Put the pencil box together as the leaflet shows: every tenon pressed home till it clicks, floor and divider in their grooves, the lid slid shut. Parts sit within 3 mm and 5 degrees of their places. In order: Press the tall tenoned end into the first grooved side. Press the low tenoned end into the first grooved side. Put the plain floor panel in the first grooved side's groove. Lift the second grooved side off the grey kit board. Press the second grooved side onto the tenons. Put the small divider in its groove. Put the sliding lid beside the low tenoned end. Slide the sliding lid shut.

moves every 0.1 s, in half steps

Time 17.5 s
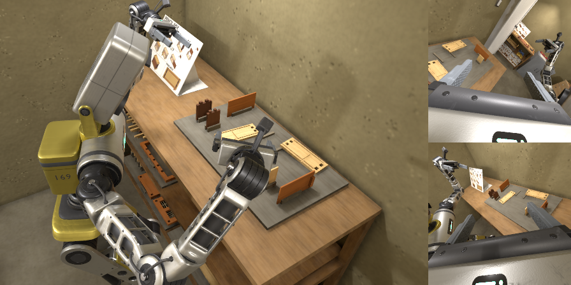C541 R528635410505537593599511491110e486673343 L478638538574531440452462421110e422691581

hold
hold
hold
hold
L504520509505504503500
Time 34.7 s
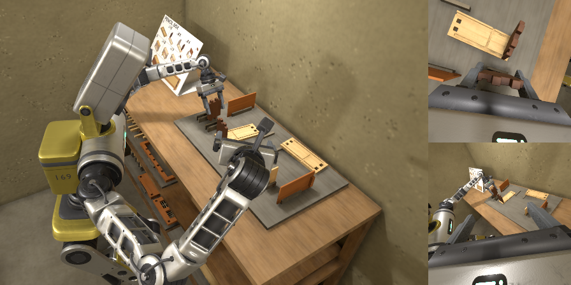C541 R528635410505537593599511491110e486673343 L514723562529589465424500436067e429696579

L527448501500468500500
L536450502500466500500
L544458504500464500500
L551466503501464498500
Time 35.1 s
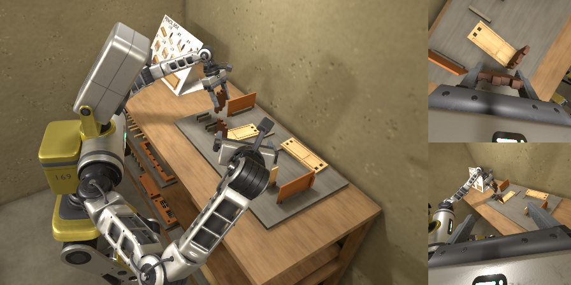C541 R529635410505537593599511491110e486673343 L521712563537589474443500418067e436694578

L557474504501464498500
L562482504500464500500
L562492504500464500500
L562500504501464498500
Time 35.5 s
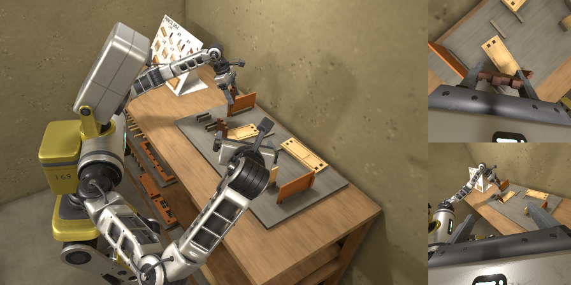C541 R529635410505537593599511491110e486673343 L535708563543589485467499405067e447693574

L562508504501464498500
L560516503501466498500
L557524504501466498500
L554530505501464498500
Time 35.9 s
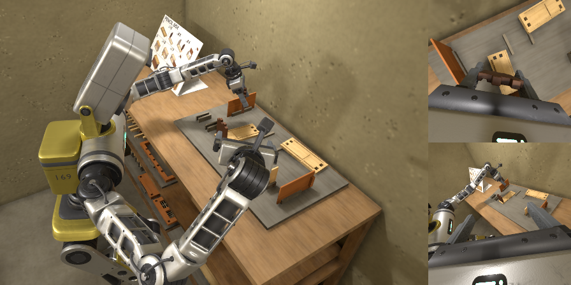C541 R529635410505537593599511491110e486673343 L548712564546589497494500400067e457694568

L548536504500464500500
L544542504500464500500
L537548504501464498500
L528552504501464498500
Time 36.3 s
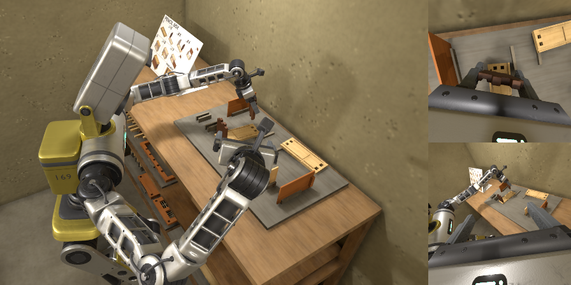C541 R529635410505537593599511491110e486673343 L558721565545589510521500402067e465695562

L519554503501466498500
L511552504500470500500
L505542503500478500500
L503526502500484500500
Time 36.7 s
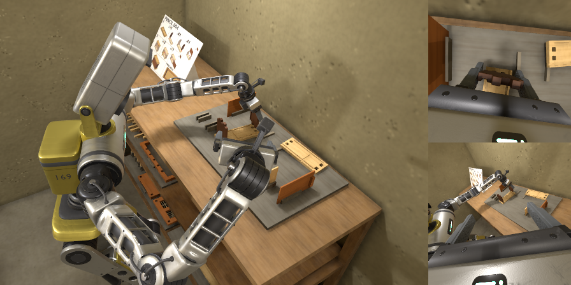C541 R529635410505537593599511491110e486673343 L561732566542589520543500410067e467699558

L502512501500492500500
hold
hold
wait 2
L498506499
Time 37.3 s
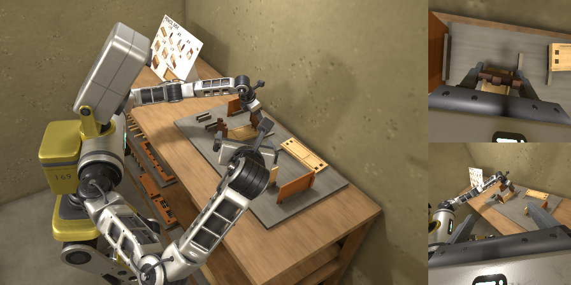C541 R529635410505537593599511491110e486673343 L561733566541589521546500411067e468700558

L497514498
L498516499
L500512500
L500512500
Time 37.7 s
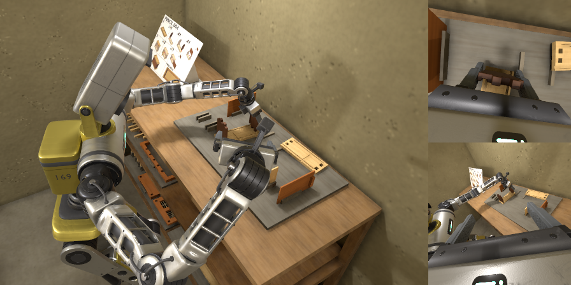C541 R528635410505537593599511491110e486673343 L560736566541589521546500411067e467701558

L498514499
L500518500
L500522500
L500524500
